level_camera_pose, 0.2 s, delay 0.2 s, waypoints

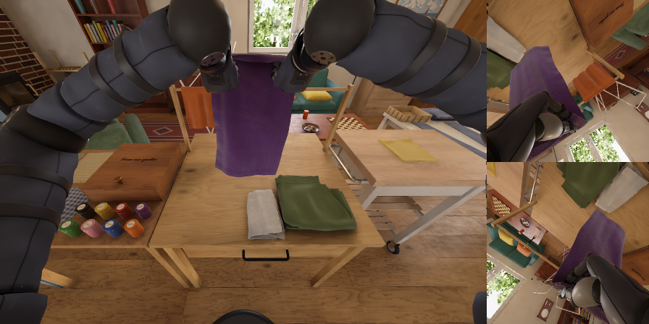R 123 77 462, -1 -17 98, 0 99 17, 0, tips 15 40 125, 21 51 126, 6 52 126, -12 48 122, -28 49 109. L -68 77 460, -1 -18 98, 0 -98 -18, 0, tips 17 -42 126, 22 -55 127, 8 -50 127, -13 -49 123, -28 -49 109. Base. Head 0 41. Camera 1438, 0 66 75, 100 0 0
R531519365499483598500599517000t500500500i500500500m500500500r500500500l500500500 L483519365499482598500402482000t500500500i500500500m500500500r500500500l500500500 B500500500 E500500

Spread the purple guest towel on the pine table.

R522524380499482598500598518000t504538479i498478489m499488493 L474524380500482598500402482000t503458478i497524489m497513493r500502499 B500500501
